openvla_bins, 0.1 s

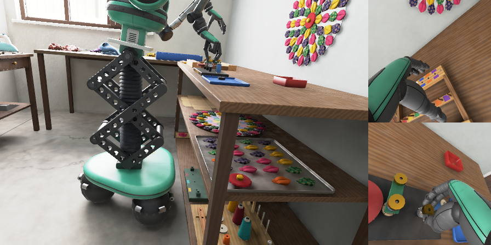R 140 -332 1141, -9 94 32, 96 16 -21, 16, tips 12 32 124, 25 61 125, 5 65 125, -9 40 60, -21 39 54. L 209 -613 1469, -9 95 31, -99 -5 -12, 96, tips 15 12 123, 21 -106 124, 4 -106 125, -13 -107 122, -28 -104 102. Base. Camera 916, 9 -95 -31

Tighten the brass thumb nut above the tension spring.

128 128 128 128 131 129 5 128 125 130 128 130 129 128 129 129 128 128 128 128 128 128 128 128 128 128 128 128 255 128 128 128 128 128 128 128 128 128 128 128 128 128 128 128 128 128 128
